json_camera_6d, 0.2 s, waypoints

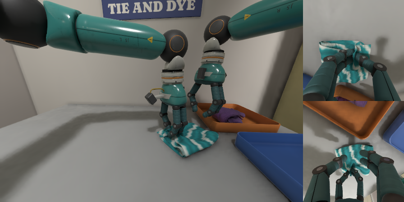R 169 30 343, -8 97 24, 49 25 -84, 30, tips 0 -24 145, 12 23 146, -12 23 147. L 63 91 319, 5 95 30, -50 -23 84, 1, tips 0 11 147, 12 -7 148, -12 -7 148. Base. Head 6 17. Camera 208, 0 -96 -29
{"right": {"position": [0.169, 0.030, 0.343], "rotation": [0.869, -0.045, 0.492, 0.487, 0.248, -0.837], "gripper": 0.030, "thumb": [0.000, -0.024, 0.145], "index": [0.012, 0.023, 0.146], "middle": [-0.012, 0.023, 0.147]}, "left": {"position": [0.063, 0.091, 0.319], "rotation": [-0.867, 0.186, -0.462, -0.496, -0.234, 0.836], "gripper": 0.001, "thumb": [0.000, 0.011, 0.147], "index": [0.012, -0.007, 0.148], "middle": [-0.012, -0.007, 0.148]}, "base": [0.000, 0.000, 0.000], "head": [0.102, 0.298]}

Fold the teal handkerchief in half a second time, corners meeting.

{"right": {"position": [0.169, 0.031, 0.343], "rotation": [0.869, -0.046, 0.492, 0.487, 0.248, -0.837], "gripper": 0.030, "thumb": [0.000, -0.024, 0.145], "index": [0.012, 0.023, 0.146], "middle": [-0.012, 0.023, 0.146]}, "left": {"position": [0.061, 0.082, 0.318], "rotation": [-0.867, 0.186, -0.463, -0.497, -0.234, 0.836], "gripper": 0.000, "thumb": [0.000, -0.006, 0.139], "index": [0.012, 0.006, 0.142], "middle": [-0.012, 0.006, 0.142]}, "base": [-0.001, 0.000, 0.000], "head": [0.102, 0.298]}
